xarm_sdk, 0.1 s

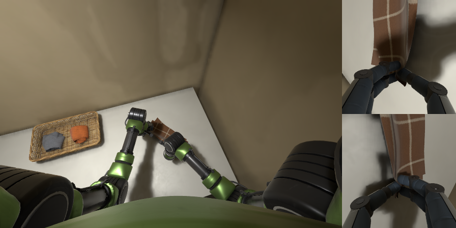R 333 -46 844, 36 -26 -90, 69 -58 44, 0, tips 0 -6 142, 12 6 145, -12 7 144. L 468 115 844, 31 -31 -90, -69 58 -44, 0, tips 0 6 142, 12 -6 145, -12 -5 145. Base. Head -3 62. Camera 97 -3 1740, 47 -2 -88, -5 -100 0
right.set_servo_cartesian([333.5, -45.9, 844.3, 154.0, -1.7, 50.7])
right.set_gripper_position(0)
right.move_thumb(0.0, -6.0, 141.9)
right.move_index(11.5, 6.0, 144.5)
right.move_middle(-11.5, 6.6, 144.3)
left.set_servo_cartesian([468.3, 114.7, 844.5, -154.0, -1.7, -130.9])
left.set_gripper_position(0)
left.move_thumb(0.0, 6.1, 142.3)
left.move_index(11.5, -5.7, 144.9)
left.move_middle(-11.5, -5.4, 144.9)
base.move(0.0, 0.0, 0.0)
head.move(-3.0, 62.0)

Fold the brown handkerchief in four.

right.set_servo_cartesian([321.2, -35.2, 835.5, 154.8, -1.8, 50.7])
right.move_thumb(0.0, 2.3, 138.0)
right.move_index(11.5, -0.5, 142.1)
right.move_middle(-11.5, 0.5, 141.9)
left.set_servo_cartesian([456.2, 124.4, 835.5, -154.7, -1.5, -131.0])
left.move_thumb(0.0, -2.9, 138.0)
left.move_index(11.5, 1.9, 141.7)
left.move_middle(-11.5, 2.3, 141.6)
base.move(0.0, 0.1, 0.0)
